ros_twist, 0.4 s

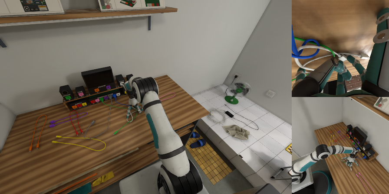R 647 -55 10, -28 -20 -94, -76 -55 34, 41, tips 0 28 100, 111 -36 130, 17 23 147, -16 23 146, -112 -35 129. Base. Camera 19 153 783, 67 -30 -68, -41 -91 0

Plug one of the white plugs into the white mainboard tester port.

twist: {linear: {x: 0.025, y: 0.018, z: -0.004}, angular: {x: 0.00, y: 0.00, z: 0.00}}
gripper: {position: 0.041}
thumb: {thumb_x: 0.000, thumb_y: 0.000, thumb_z: 0.000}
index: {index_x: -0.006, index_y: -0.001, index_z: 0.002}
middle: {middle_x: 0.000, middle_y: 0.000, middle_z: 0.000}
ring: {ring_x: 0.000, ring_y: 0.000, ring_z: 0.000}
little: {little_x: 0.000, little_y: 0.000, little_z: 0.000}
cmd_vel: {linear: {x: 0.000, y: 0.000}, angular: {z: 0.000}}
